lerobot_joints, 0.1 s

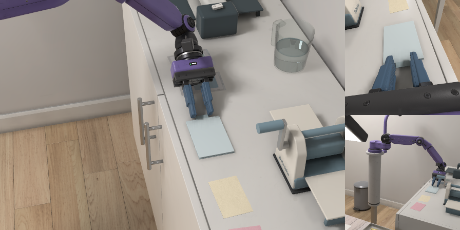R joints 13 -22 84 53 -63 75 -45, 619 -139 19, -1 -87 -50, -100 1 0, 30. Camera 361 -1008 865, 15 71 -69, 97 -22 -1
{"j1.pos": 12.8, "j2.pos": -21.8, "j3.pos": 84.0, "j4.pos": 52.8, "j5.pos": -62.6, "j6.pos": 74.6, "j7.pos": -44.6, "grip.pos": 32}

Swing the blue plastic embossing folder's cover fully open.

{"j1.pos": 12.9, "j2.pos": -21.9, "j3.pos": 83.4, "j4.pos": 53.3, "j5.pos": -62.6, "j6.pos": 74.6, "j7.pos": -44.6, "grip.pos": 31}
